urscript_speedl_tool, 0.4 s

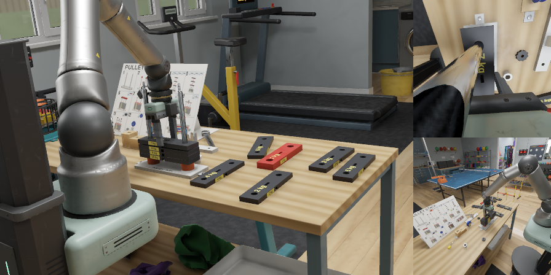R -159 418 1427, 3 100 -9, 60 6 80, 55. Base. Camera 1294, -3 28 96, 100 9 0

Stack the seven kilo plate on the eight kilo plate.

speedl(in_tool([0.000, -0.002, 0.008, 0.01, 0.01, 0.00]), a=5)
rq_move(93)
set_base([0.000, 0.000, 0.000])
